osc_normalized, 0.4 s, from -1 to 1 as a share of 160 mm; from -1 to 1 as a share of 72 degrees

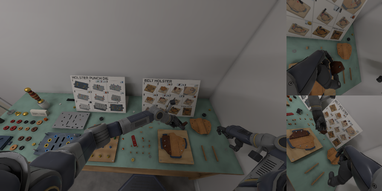R 333 -412 193, 0 0 -100, 91 42 0, 35, tips 15 13 111, 15 81 112, 6 43 74, -10 41 66, -21 39 60. L 429 -239 132, -45 -82 -37, -74 11 66, 26, tips 16 -19 107, 16 -75 107, 6 -45 63, -10 -43 56, -22 -42 51. Base. Head 3 48. Camera 112 3 768, 67 4 -74, 5 -100 0

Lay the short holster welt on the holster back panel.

[0.000, 0.000, 0.000, 0.000, 0.000, 0.000, 0.27, 0.000, 0.000, 0.000, 0.000, 0.000, 0.000, 0.000, 0.000, 0.000, 0.000, 0.000, 0.000, 0.000, 0.000, 0.000, -0.083, 0.020, -0.113, 0.237, -0.179, -0.061, 0.77, 0.000, 0.000, 0.000, 0.000, 0.000, 0.000, 0.000, 0.000, 0.000, 0.000, 0.000, 0.000, 0.000, 0.000, 0.000, 0.000, 0.000, 0.000, 0.000, 0.000]
